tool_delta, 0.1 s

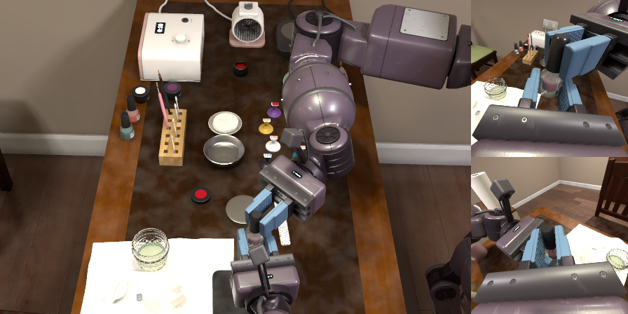R 54 786 597, -69 13 -71, -72 -2 69, 20. L 47 832 590, -18 0 98, 98 2 18, 30. Camera 1047, 2 73 68, 100 -2 0

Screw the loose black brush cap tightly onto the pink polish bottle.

R500500500500500500480 L500500500500500500470
